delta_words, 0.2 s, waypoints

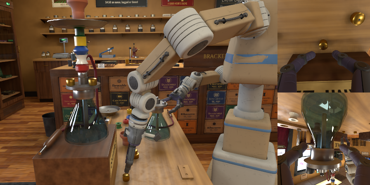R 131 327 1023, -67 47 -58, 65 0 -76, 68, tips 0 -43 146, 0 42 147. L -43 401 636, -24 97 0, 2 0 -100, 35, tips 0 26 146, 0 -26 146. Base. Camera 462, 0 22 97, 100 1 0

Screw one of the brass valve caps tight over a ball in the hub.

R left 24 down 10 near 19 tipaway 0 open 1t500500500i500500500 L left 4 down 28 tipaway 0 open 1t500501500i500500500 B500500500
